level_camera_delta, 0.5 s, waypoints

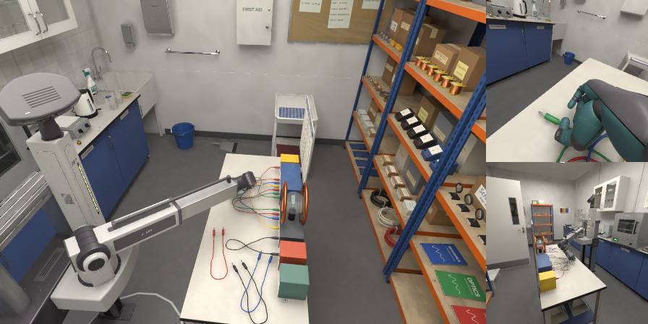R -75 1120 1235, -42 91 -6, -13 1 99, 6, tips 17 30 103, 18 66 104, 6 36 87, -9 31 78, -18 32 70. Base. Camera 1152, 0 59 81, 100 -1 0

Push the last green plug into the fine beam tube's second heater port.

R478539490497508505494t500503500i500497500m500500500r500499498l500500501 B500499500
